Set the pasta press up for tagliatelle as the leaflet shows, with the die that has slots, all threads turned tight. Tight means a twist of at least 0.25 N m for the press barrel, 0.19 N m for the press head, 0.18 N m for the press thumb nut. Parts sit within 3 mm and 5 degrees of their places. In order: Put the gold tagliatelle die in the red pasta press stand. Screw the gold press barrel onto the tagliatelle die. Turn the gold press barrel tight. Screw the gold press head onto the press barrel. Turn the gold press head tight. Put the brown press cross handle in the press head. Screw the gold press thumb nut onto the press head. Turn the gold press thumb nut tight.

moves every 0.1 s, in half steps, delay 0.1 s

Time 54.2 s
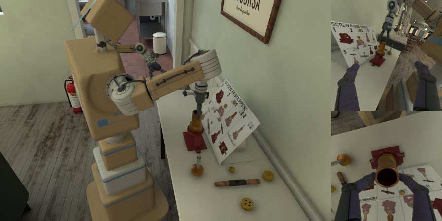C537 R544669472501600500513500599043t500470645i500530646e535577422 L495655549544518412418467453126t500575646i500426647e408629597

hold
hold
R496496500t500513497i500481495
R494494500t500501500i500499500
R494492500t500498500i500502500
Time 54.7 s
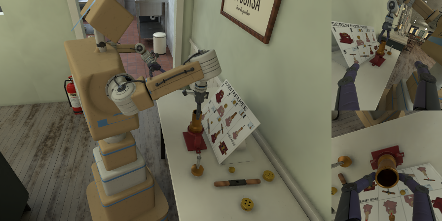C537 R544668472500600500514500599044t500470646i500530646e535577422 L495655549544518412418467453126t500575646i500426647e408629597

R496488498t500496500i500504500
R498472498500502500500t500493500i500507500
R498454494500496500500t500493500i500507500
R499444482500470500500i500505500
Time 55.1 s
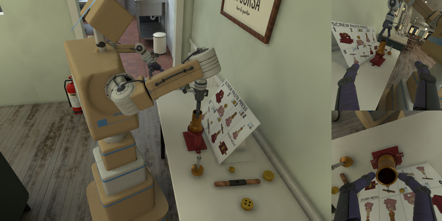C537 R543664472500600500515500599056t500463646i500536646e535575422 L495655549544518412418467453126t500575646i500426647e408629597

R498446464500440500500t500498500i500502500
R496466438500418500500e491466445
R495490416500410502500e497478428
R496508404500410502500e499492420
